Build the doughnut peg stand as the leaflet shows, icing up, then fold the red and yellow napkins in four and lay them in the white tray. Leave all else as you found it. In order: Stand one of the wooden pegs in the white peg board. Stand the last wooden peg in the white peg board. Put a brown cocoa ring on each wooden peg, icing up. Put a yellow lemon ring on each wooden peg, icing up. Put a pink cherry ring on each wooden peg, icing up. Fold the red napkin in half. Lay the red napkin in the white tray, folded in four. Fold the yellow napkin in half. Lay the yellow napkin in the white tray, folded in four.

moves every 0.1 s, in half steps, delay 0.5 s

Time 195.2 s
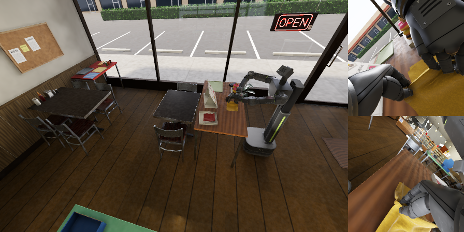C542 R714837677500600500461500408000t512530605i519544606m504543606r489540603l477540592e770764747 L685837685500600500492500400000t513467605i519456606m504458606r489462602l476460592e723775604

R506438510e513466512 L507438512e497464508
R511412517e522456517 L510410522501502502500e496454512
R513392523503500501500e533448524 L513390529e499442515
R515386528504502505500e540446527 L516384537502504506500e504438522
R519392538507506512500e550444530 L520392546503508514500
R524404545510510520500e562444534 L524404557505512524500
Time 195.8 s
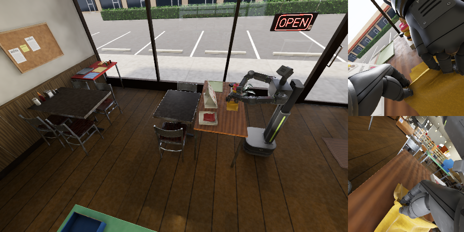C542 R714834678500600500461500408000t512530605i519544606m504544606r489540603l477540592e770762747 L685834686500600500491500400000t513467605i519456606m504458606r489462602l476460592e723773604

R526418550514514527500 L529418564505514530500
R526432550515514528500 L529430564507516534500
R520448542514512525500 L525448553504514528500
R515464528509510518500 L518464536504510522500
R508480514 L509480518
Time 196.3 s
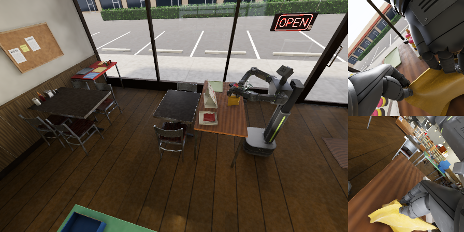C542 R716813684495600503459501409000t512530605i519544606m504543606r489540603l477540592e778751752 L688813694495600501488500401000t513467605i519456606m504458606r489462602l476460592e722761606

hold
hold
R503498497
hold
R503498497501500502500
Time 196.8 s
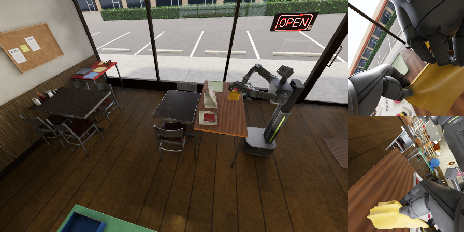C542 R720801694479597512451500413000t511530605i519544606m504543606r489540604l477540592e791743759 L692801705476597505479500402000t514467605i519456606m504458606r489462602l476460592e725752612

hold
L501498497
hold
hold
B505503505
